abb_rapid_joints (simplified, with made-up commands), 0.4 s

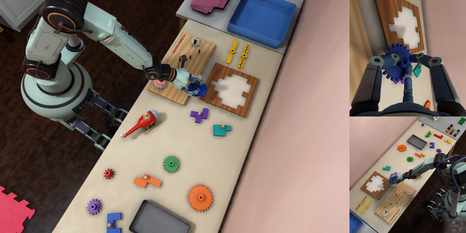R joints -23 23 115 -10 -22 61, 550 279 123, 69 42 -59, 70 -58 41, 18, tips 0 -19 146, 11 6 143, -16 11 146. Torso joints 149. Base. Camera 683 -237 982, -17 35 -92, 88 47 2
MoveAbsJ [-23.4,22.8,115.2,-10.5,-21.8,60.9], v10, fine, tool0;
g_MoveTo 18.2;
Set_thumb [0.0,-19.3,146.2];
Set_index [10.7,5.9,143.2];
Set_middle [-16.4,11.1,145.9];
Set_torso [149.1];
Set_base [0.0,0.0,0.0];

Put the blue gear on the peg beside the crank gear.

MoveAbsJ [-32.1,25.0,112.4,-9.6,-20.2,59.2], v300, fine, tool0;
g_MoveTo 3.2;
Set_thumb [0.0,-14.9,144.7];
Set_index [11.2,6.1,143.5];
Set_middle [-11.1,3.6,142.8];
Set_base [0.0,-0.1,0.0];
